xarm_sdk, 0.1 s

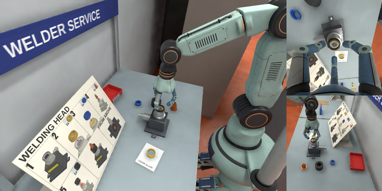R 345 63 165, 1 -1 -100, -73 68 -1, 52, tips 0 -34 147, 29 17 147, -29 17 147. Base. Camera 281 631 667, 20 -75 -64, -95 -30 6
arm.set_servo_cartesian([345.1, 62.9, 164.9, -179.5, -0.1, -133.0])
arm.set_gripper_position(310)
arm.move_thumb(0.0, -34.2, 146.5)
arm.move_index(29.3, 16.7, 146.7)
arm.move_middle(-29.1, 17.2, 146.6)
base.move(0.0, 0.0, 0.0)

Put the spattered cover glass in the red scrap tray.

arm.set_servo_cartesian([345.3, 63.9, 150.9, -179.5, -0.1, -133.0])
arm.set_gripper_position(304)
arm.move_index(28.3, 16.7, 146.7)
arm.move_middle(-28.1, 16.2, 146.6)
